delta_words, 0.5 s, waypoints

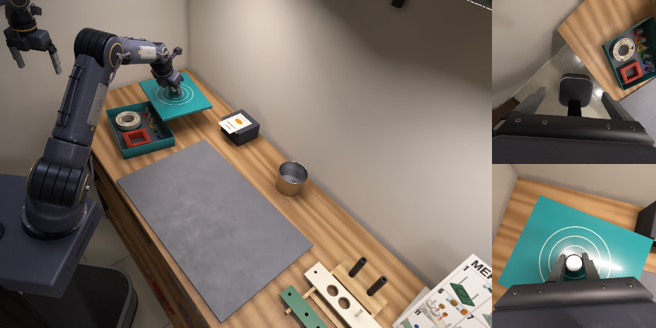R -193 792 1103, 21 90 37, 86 0 -51, 31. L -596 637 942, 0 100 0, 99 0 -11, 110. Base. Camera 1791, 9 73 68, 99 -12 0

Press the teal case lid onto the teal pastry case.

R left 102 down 17 near 94 cw 2 close 31 L right 0 B500500500
